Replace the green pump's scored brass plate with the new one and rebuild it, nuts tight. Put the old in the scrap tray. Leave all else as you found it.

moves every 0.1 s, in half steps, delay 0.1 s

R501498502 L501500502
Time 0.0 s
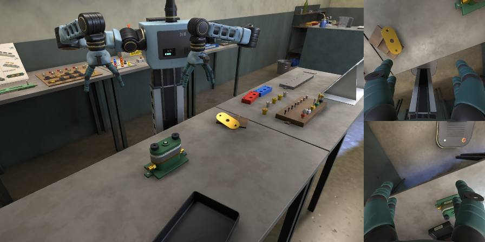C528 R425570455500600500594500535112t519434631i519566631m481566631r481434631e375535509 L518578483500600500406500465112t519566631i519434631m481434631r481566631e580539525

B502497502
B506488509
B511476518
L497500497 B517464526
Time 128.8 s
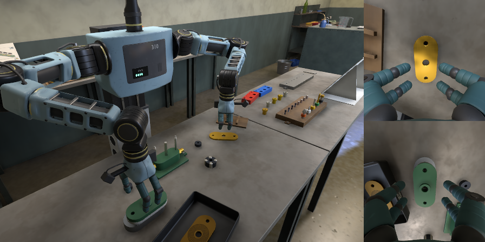C528 R474614357500600500432500573069t519457631i519543631m481543631r481457631e400539368 L547624460500600500489500401046t519531616i519469616m481469616r481531616e567555533

hold
L498500501500502500500
hold
hold
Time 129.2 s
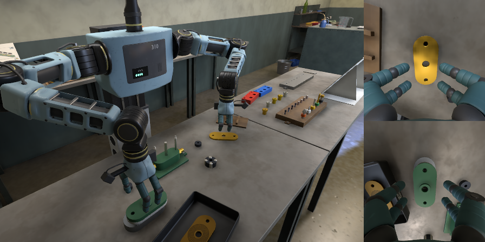C528 R474614357500600500432500573069t519457631i519543631m481543631r481457631e400539368 L547624460500600500488500401047t519531616i519468615m481469616r481532616e567555533

L501514498500496500500
L501530496500494500500
L501544496
L501550498
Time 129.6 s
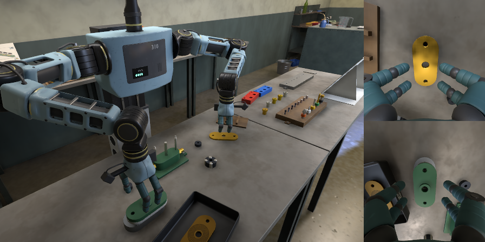C528 R474614357500600500432500573069t519457631i519543631m481543631r481457631e400539368 L547628460500600500490500401047t519531616i519468615m481469616r481532616e567556531

L500546500498498499500e499512489
L498536499e500506492
L499522502
hold
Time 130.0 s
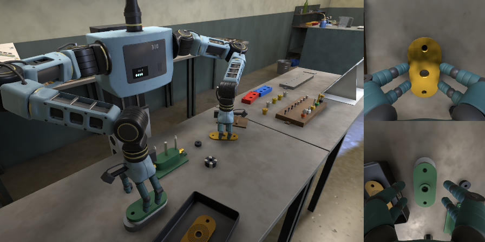C528 R474614357500600500432500573069t519457631i519543631m481543631r481457631e400539368 L547635459500600500491500400047t519531616i519468615m481469615r481532616e567558530

L499508502m500499500
Lt500496496i500505496m500504496r500495496
hold
Lt500496496
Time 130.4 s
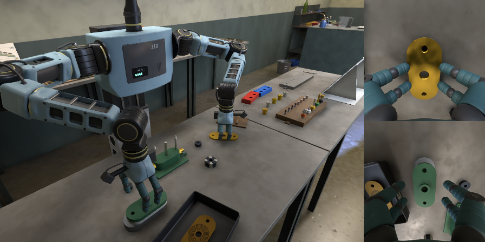C528 R474614357500600500432500573069t519457631i519543631m481543631r481457631e400539368 L547635459500600500491500400043t519530614i519470614m481471613r481530614e567558530

Lt500499500i500501500m500501500r500499500
Lt500494498i500509497m500509497r500491497
Lt500489495i500516493m500516493r500484493
Lt500485493i500521489m500521489r500479489
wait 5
L499498504
L499490504
L499482502
L499470502
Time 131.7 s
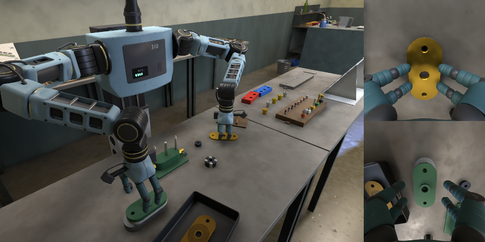C528 R474614357500600500432500573069t519457631i519543631m481543631r481457631e400539368 L547635459500600500491500400042t519529613i519471613m481471613r481529613e567558530

L498454501
L496436501500500500500
L492424498500498500500
L492418493500496500500
